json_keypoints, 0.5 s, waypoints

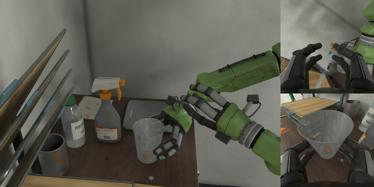R 507 -13 60, 65 60 -46, 68 -74 0, 65, tips 18 -41 146, 18 39 146, -18 35 146, -18 -37 146. L 406 4 241, 79 -60 14, -20 -47 -86, 28, tips 18 22 146, 18 -22 146, -18 -22 146, -18 22 146. Camera 468 644 659, 9 -84 -54, -99 -10 0
{"right": {"points": [428.8, -85.1, 115.9, 478.4, 18.0, 60.4, 535.8, -44.3, 60.5], "thumb": [18.4, -41.4, 146.4], "index": [18.4, 39.3, 146.4], "middle": [-18.4, 35.0, 146.3], "ring": [-18.4, -37.5, 146.3]}, "left": {"points": [311.2, 75.6, 224.1, 401.2, -7.3, 220.5, 410.9, 15.6, 262.0], "thumb": [18.4, 22.3, 146.4], "index": [18.4, -22.0, 146.4], "middle": [-18.4, -22.0, 146.4], "ring": [-18.4, 22.0, 146.4]}}

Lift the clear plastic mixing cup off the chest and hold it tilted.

{"right": {"points": [452.3, -118.5, 253.7, 468.5, -38.1, 159.4, 531.4, -65.2, 172.9], "thumb": [18.4, -35.0, 145.9], "index": [18.4, 29.6, 144.8], "middle": [-18.4, 27.4, 144.5], "ring": [-18.4, -28.1, 144.8]}, "left": {"points": [310.4, 75.8, 224.2, 400.5, -7.0, 220.6, 410.1, 15.8, 262.2], "thumb": [18.4, 22.1, 146.8], "index": [18.4, -23.2, 146.6], "middle": [-18.4, -23.2, 146.6], "ring": [-18.4, 23.2, 146.6]}}
